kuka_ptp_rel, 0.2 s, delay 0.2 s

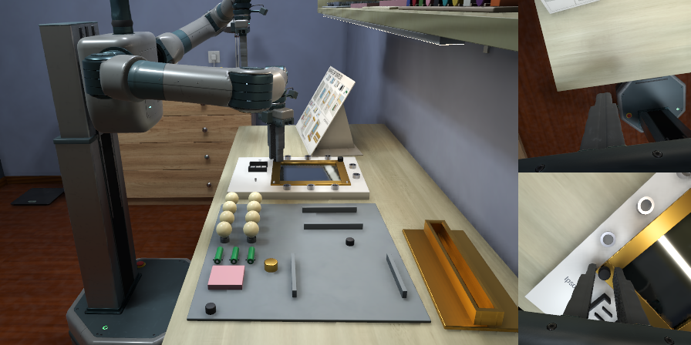R joints 88 24 -94 110 86 -87 -131, 530 -48 46, 0 -1 -100, 62 -78 0, 27. L joints 120 66 -86 128 -61 106 -114, 402 340 301, 0 0 -100, 0 -100 0, 0. Torso joints 633. Base. Camera 557 -1406 512, -6 93 -36, 100 5 -3

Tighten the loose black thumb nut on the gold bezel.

R: PTP_REL {A1 -0.05, A2 0.36, A3 0.08, A4 0.59, A5 -0.48, A6 0.22, A7 -1.65}
R: GRIP(10.7)
L: GRIP(0.2)
